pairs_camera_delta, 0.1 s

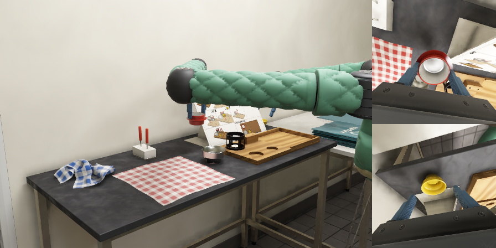R 438 -62 2212, -36 93 -8, 66 19 -73, 92. L 48 -43 1774, 0 97 26, 75 -17 63, 71. Base. Camera 583, -1 -97 -25

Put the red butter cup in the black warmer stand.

R: position x=+0 y=+0 z=+0 | L: position x=+57 y=+2 z=-5 rotation rx=-0.2 ry=+0.2 rz=-0.3 grip=-13 | base forward=+0 left=+0 turn_left=+0.0
